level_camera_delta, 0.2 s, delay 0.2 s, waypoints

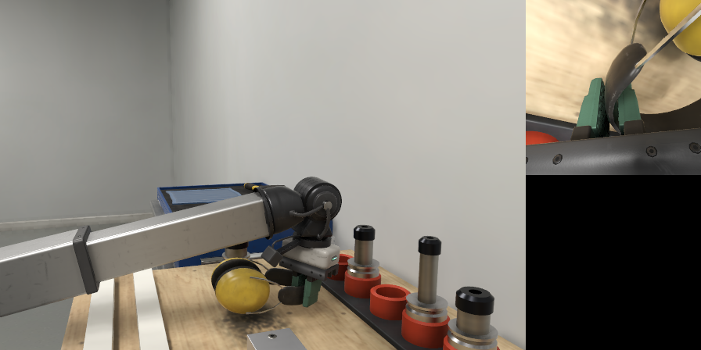R 78 331 764, -9 100 2, -80 -9 59, 13. Camera 369, 0 14 99, 100 0 0

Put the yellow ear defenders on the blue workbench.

R500519499500500500533
